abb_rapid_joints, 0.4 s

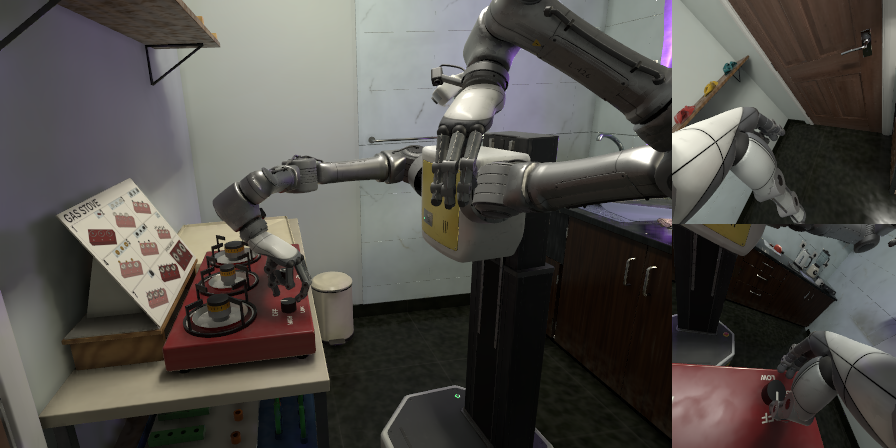R joints 91 15 -66 69 123 -84 -72, 569 152 123, 0 0 -100, -80 60 0, 43, tips 14 21 134, 26 80 136, 7 80 136, -11 44 71. L joints 110 120 -62 117 -88 111 -120, 342 481 406, 0 0 -100, -71 -70 0, 104, tips 9 10 133, 25 -112 135, 6 -113 135, -11 -113 131. Torso joints 658. Base. Camera 645 1019 535, -21 -94 -28, -97 23 -4
T_ROB_R: MoveAbsJ [90.6,15.3,-66.0,69.0,122.8,-84.5,-72.2], vmax, fine, tool0;
T_ROB_R: g_MoveTo 42.9;
T_ROB_R: Set_thumb [13.7,21.1,134.0];
T_ROB_R: Set_index [25.6,80.4,135.8];
T_ROB_R: Set_middle [6.7,80.0,135.7];
T_ROB_R: Set_ring [-10.7,43.5,70.9];
T_ROB_L: MoveAbsJ [109.8,120.2,-62.3,117.5,-88.3,110.9,-120.1], vmax, fine, tool0;
T_ROB_L: g_MoveTo 103.7;
T_ROB_L: Set_thumb [8.8,9.9,133.1];
T_ROB_L: Set_index [24.9,-112.5,134.8];
T_ROB_L: Set_middle [6.5,-112.6,135.3];
T_ROB_L: Set_ring [-11.4,-113.2,131.3];
Set_torso [658.2];
Set_base [0.0,0.0,0.0];

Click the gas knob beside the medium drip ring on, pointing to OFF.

T_ROB_R: MoveAbsJ [89.2,14.6,-66.5,68.3,121.6,-84.0,-73.2], vmax, fine, tool0;
T_ROB_R: Set_thumb [13.6,21.5,134.0];
T_ROB_R: Set_index [25.5,80.5,135.8];
T_ROB_R: Set_middle [6.7,80.1,135.7];
T_ROB_R: Set_ring [-10.7,43.7,70.9];
Set_base [0.1,-0.2,0.0];
